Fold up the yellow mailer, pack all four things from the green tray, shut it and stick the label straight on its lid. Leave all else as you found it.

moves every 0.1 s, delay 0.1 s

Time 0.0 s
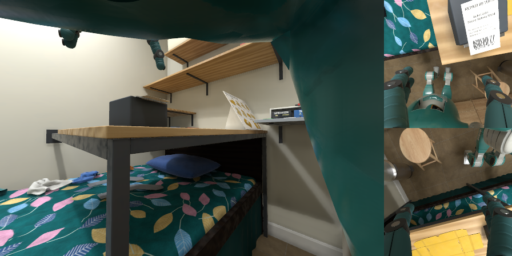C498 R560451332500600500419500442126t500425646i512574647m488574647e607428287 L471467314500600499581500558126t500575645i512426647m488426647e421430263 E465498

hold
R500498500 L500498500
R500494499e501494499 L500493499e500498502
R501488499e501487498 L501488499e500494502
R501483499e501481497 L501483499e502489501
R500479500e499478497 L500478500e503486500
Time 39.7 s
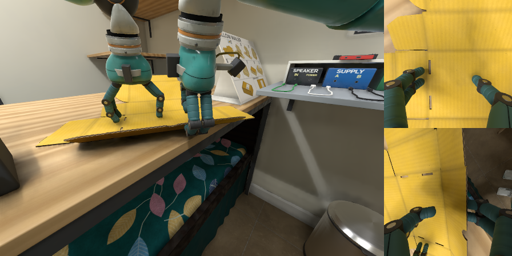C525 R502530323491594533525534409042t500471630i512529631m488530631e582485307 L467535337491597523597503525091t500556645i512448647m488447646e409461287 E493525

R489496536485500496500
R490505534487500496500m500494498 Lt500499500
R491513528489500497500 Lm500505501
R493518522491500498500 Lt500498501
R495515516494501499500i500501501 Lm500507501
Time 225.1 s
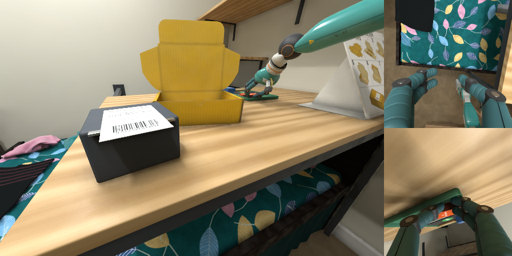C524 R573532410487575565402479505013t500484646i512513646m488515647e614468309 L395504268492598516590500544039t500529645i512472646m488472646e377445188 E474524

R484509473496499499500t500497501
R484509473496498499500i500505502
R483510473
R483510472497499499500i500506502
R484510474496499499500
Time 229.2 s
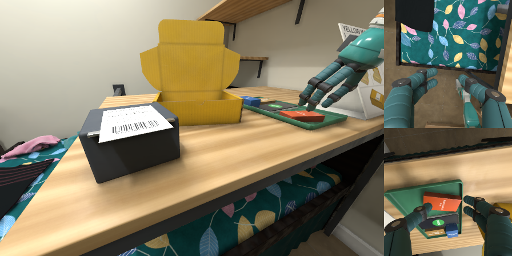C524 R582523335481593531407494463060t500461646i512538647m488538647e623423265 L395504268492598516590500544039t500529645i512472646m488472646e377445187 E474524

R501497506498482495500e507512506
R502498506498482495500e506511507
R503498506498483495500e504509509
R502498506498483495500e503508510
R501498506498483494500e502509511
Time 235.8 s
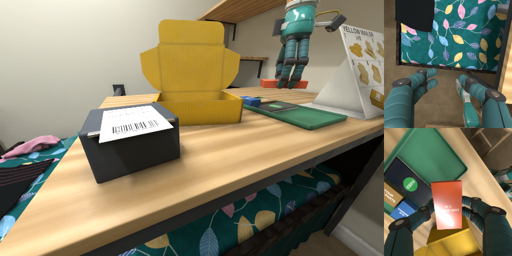C524 R561511345500600500469500405045t500469645i512531646m488531646e621451298 L395504268492598516590500544039t500529645i512472646m488472646e377445187 E474524

R463496504500518500500
R463497504500518500500
R464497504500519500500
R463497504500519500500
R463497504500519500500
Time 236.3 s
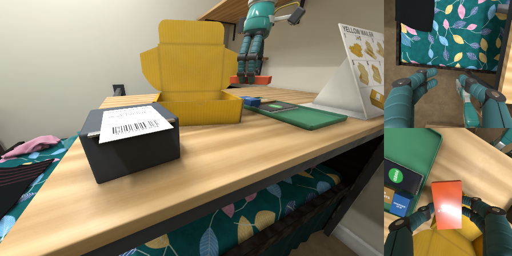C524 R541509348500600500437500422045t500469645i512531646m488531646e608460313 L395504268492598516590500544039t500529645i512472646m488472646e377445187 E474524

R464497504500518500500
R464497504501518500500
R463497504501519501500
R464497504500519501500
R464497504500518500500
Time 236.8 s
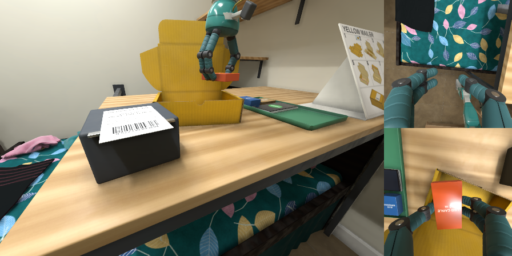C524 R520507350500600500414500449045t500469645i512531646m488531646e590465324 L395504268492598516590500544039t500529645i512472646m488472646e377445187 E474524

R464497504500518500500
R463500504500519500500e466493508
R465506503501518500500e469491506
R473519502501513500500
R482533502500509501500
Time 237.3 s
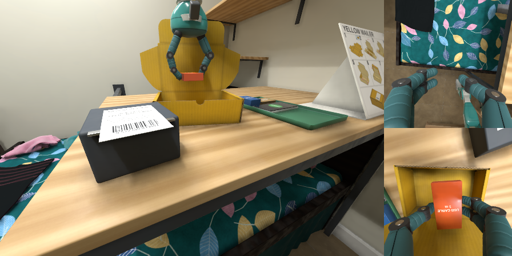C524 R500508352501600500402501481045t500469645i512531646m488531646e571464329 L395504268492598516590500544039t500529645i512472646m488472646e377445188 E474524

R492540502500505501500
R499540500
R500534499
R500527499
R500520500
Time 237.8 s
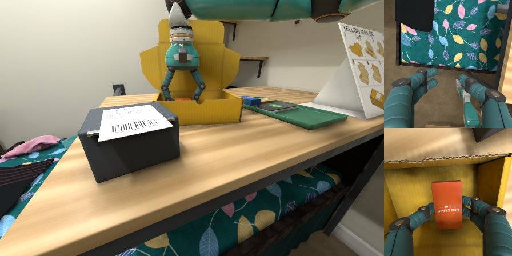C524 R497528352500600500401500488045t500469645i512531646m488531646e568473329 L395504268492598516590500544039t500529645i512472646m488472646e377445187 E474524

R500514500
R500507500
hold
hold
R500501500t500513497i500490498m500489498
R500502500t500505499i500497499m500496499
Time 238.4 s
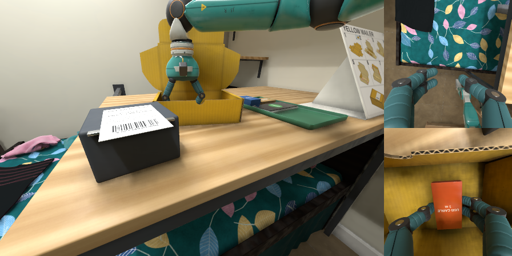C524 R497533352500600500401500487045t500469645i512531646m488531646e568476329 L395504268492598516590500544039t500529645i512472646m488472646e377445187 E474524

Rt500499500i500501500m500501500
R500500500t500498500i500502500m500502500
R500492500t500497500i500503500m500504500
R500481500t500497500i500504500m500505500
R500466500t500495500i500505500m500505500
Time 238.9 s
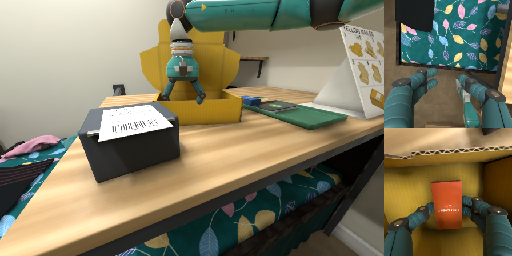C524 R497532352500600500401500487050t500466645i512533646m488533646e568476329 L395504268492598516590500544039t500529645i512472646m488472646e377445187 E474524

R501456501m500503500
R506454501500497499500
R512457501500493499500
R521470501500488500500
R529485500500484500500
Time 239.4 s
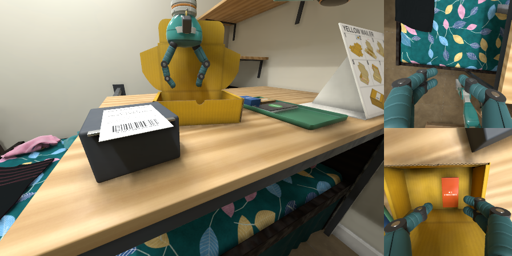C524 R500510353500600500402500482059t500461645i512537646m488537646e569465329 L395504268492598516590500544039t500529645i512472646m488472646e377445187 E474524

R534495500499482500500
R534499501499482500500
R534501501500482500500
R534501501500482500500
R534501501500482500500
